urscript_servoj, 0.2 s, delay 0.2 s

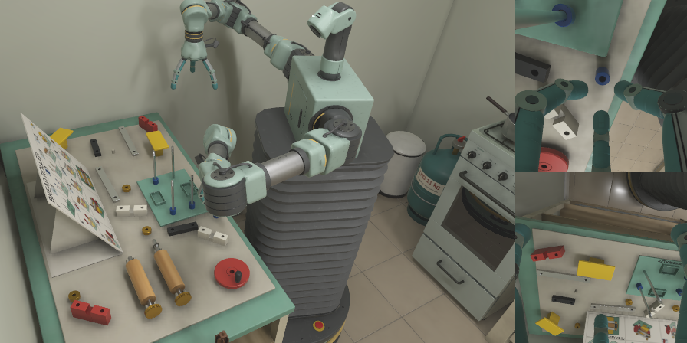R joints 107 60 -83 118 -120 132 103, 399 -299 1099, 0 0 -100, 0 100 0, 142, tips 0 -82 147, 71 41 147, -71 41 147. L joints 90 32 -104 132 -128 96 -43, 349 114 896, -1 0 -100, -41 -91 0, 32, tips 0 24 147, 21 -12 146, -21 -12 146. Torso joints 370. Base. Camera 480 1108 1847, -19 -75 -63, -98 17 9
servoj([1.8674, 1.0427, -1.4546, 2.0573, -2.1011, 2.3022, 1.7922]) # right
rq_move(0) # right
set_thumb([0.000, -0.082, 0.147]) # right
set_index([0.071, 0.041, 0.147]) # right
set_middle([-0.071, 0.041, 0.147]) # right
servoj([1.5745, 0.5639, -1.8115, 2.2960, -2.2309, 1.6681, -0.7543]) # left
rq_move(198) # left
set_thumb([0.000, 0.024, 0.147]) # left
set_index([0.021, -0.012, 0.146]) # left
set_middle([-0.021, -0.012, 0.146]) # left
set_torso([0.370])
set_base([0.000, 0.000, 0.0000])

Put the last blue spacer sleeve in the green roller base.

servoj([1.5490, 0.5584, -1.8284, 2.2847, -2.2603, 1.6545, -0.7467]) # left
set_base([0.000, 0.000, 0.0002])
